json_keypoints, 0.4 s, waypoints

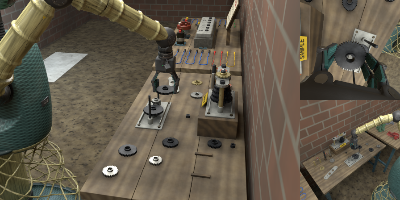R 718 149 170, -1 1 -100, -100 0 1, 79. Base. Camera 971 -1181 784, -21 87 -44, 97 23 -3
{"arm": {"points": [718.9, 147.7, 290.4, 767.2, 148.8, 169.9, 668.1, 148.9, 171.0]}, "base": [0.0, 0.0, 0.000]}

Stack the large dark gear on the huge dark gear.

{"arm": {"points": [660.3, 171.8, 243.6, 700.6, 172.2, 123.0, 616.2, 172.0, 124.3]}}
